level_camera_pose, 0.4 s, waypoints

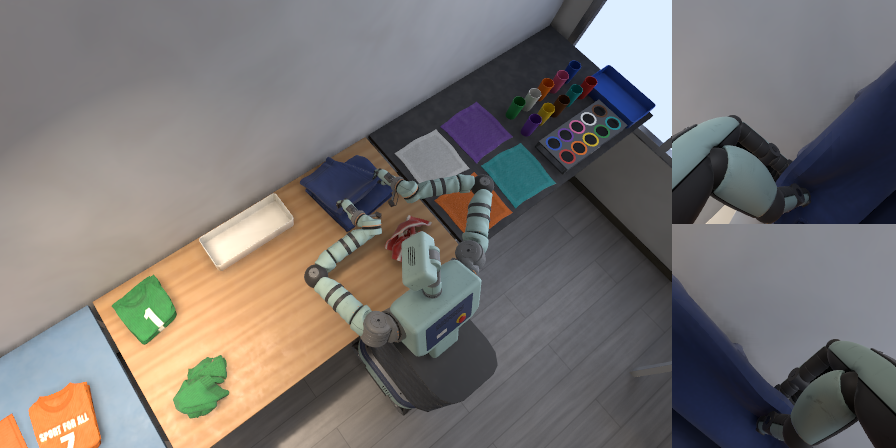R 266 1795 993, -37 85 38, -59 -53 61, 3, tips 13 22 104, 18 37 104, 4 38 105. L 119 1793 852, -37 84 39, 59 54 -61, 2, tips 13 -25 104, 18 -39 104, 4 -40 106. Base. Camera 2662, 5 92 39, 100 -5 0
R566949498463585538441447561003t500500500i500500500m500500500 L530948463463584539559554439002t500500500i500500500m500500500 B500500500

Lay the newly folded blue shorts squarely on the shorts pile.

R568951497463585538441447561000t505536483i496479486m501488493 L531950462463585538559553439000t504464481i496523486m501514491
